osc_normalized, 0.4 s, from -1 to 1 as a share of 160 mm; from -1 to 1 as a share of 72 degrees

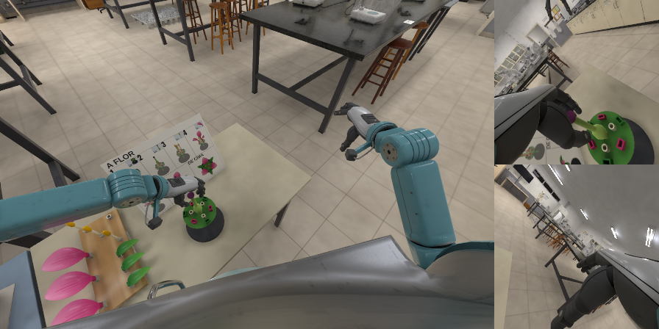R 442 -400 1146, 47 -9 -88, 87 -15 48, 96, tips 15 -12 123, 21 106 124, 4 106 125. L 392 96 993, 4 -1 -100, -50 86 -3, 37, tips 15 -21 124, 21 -73 126, 4 -72 125. Base. Head -13 53. Camera 94 -17 1538, 58 -13 -80, -23 -97 0

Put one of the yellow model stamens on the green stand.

[0.000, 0.000, 0.000, 0.000, 0.000, 0.000, -1.00, 0.000, 0.000, 0.000, 0.000, 0.000, 0.000, 0.000, 0.000, 0.000, -0.005, 0.010, 0.079, 0.000, 0.000, 0.000, 0.23, 0.000, 0.000, 0.000, 0.000, 0.000, 0.000, 0.000, 0.000, 0.000, 0.000, 0.000, 0.000, 0.000, 0.000]
